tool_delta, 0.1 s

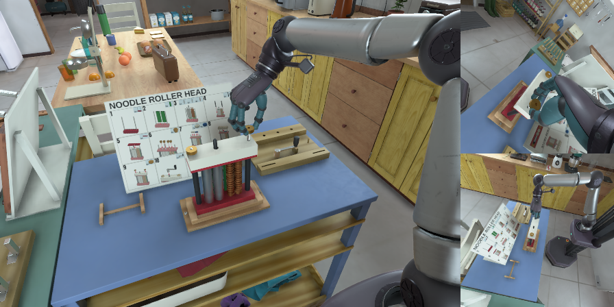R 39 378 595, 0 100 0, -87 0 -48, 20, tips 15 28 124, 24 62 125, 6 65 125, -10 43 56, -22 41 51. Base. Camera 645, -2 61 79, 100 3 0

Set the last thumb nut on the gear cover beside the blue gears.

R500500503500500500485t501512497i499494498m500494498r500499500l501499501 B500500500
